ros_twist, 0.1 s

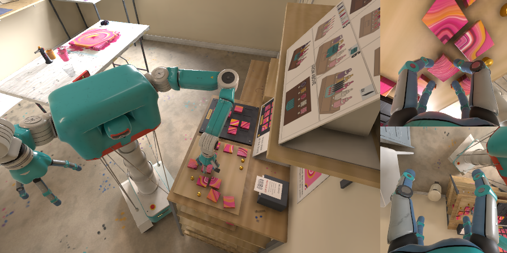R 343 -242 1268, 0 1 -100, 0 100 1, 126, tips 0 -73 123, 72 0 123, 0 72 123, -72 0 123. L 408 285 894, -1 1 -100, 58 -81 -1, 54, tips 0 34 123, 33 0 123, 0 -34 123, -33 0 123. Base. Camera 775 -26 1781, -55 33 -76, 56 83 -4

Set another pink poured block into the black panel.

right_twist: {linear: {x: 0.000, y: 0.000, z: 0.000}, angular: {x: 0.00, y: 0.00, z: 0.00}}
right_gripper: {position: 0.126}
right_thumb: {thumb_x: 0.000, thumb_y: 0.000, thumb_z: 0.000}
right_index: {index_x: 0.000, index_y: 0.000, index_z: 0.000}
right_middle: {middle_x: 0.000, middle_y: 0.000, middle_z: 0.000}
right_ring: {ring_x: 0.000, ring_y: 0.000, ring_z: 0.000}
left_twist: {linear: {x: 0.007, y: 0.002, z: -0.051}, angular: {x: 0.00, y: 0.00, z: 0.00}}
left_gripper: {position: 0.054}
left_thumb: {thumb_x: 0.000, thumb_y: 0.000, thumb_z: 0.000}
left_index: {index_x: 0.000, index_y: 0.000, index_z: 0.000}
left_middle: {middle_x: 0.000, middle_y: 0.000, middle_z: 0.000}
left_ring: {ring_x: 0.000, ring_y: 0.000, ring_z: 0.000}
cmd_vel: {linear: {x: 0.000, y: 0.000}, angular: {z: 0.00}}
